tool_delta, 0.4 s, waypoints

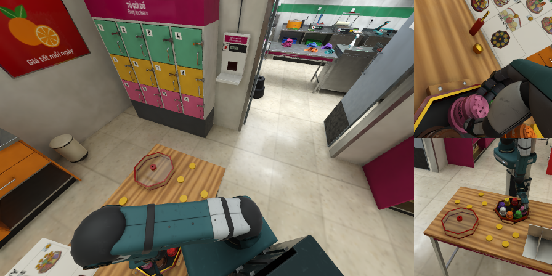R -300 888 6, 0 100 0, -98 0 -20, 40, tips 15 18 124, 21 73 125, 4 73 125. Base. Head -25 48. Camera 949, 0 74 67, 100 0 0

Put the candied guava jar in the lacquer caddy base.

R500500489500500500511t500494500i500506500m500506500 B500500500
